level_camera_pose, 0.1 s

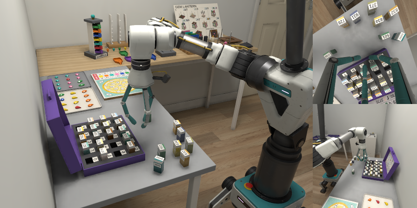R -41 501 758, 0 100 0, -58 -1 -82, 30, tips 0 -21 200, 18 10 199, -18 10 200. Base. Camera 594, 1 49 87, 100 -3 0
R490625440500600500442499418030t500500500i500500500m500500500 B500500500

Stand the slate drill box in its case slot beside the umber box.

R507626442501600500443500418030
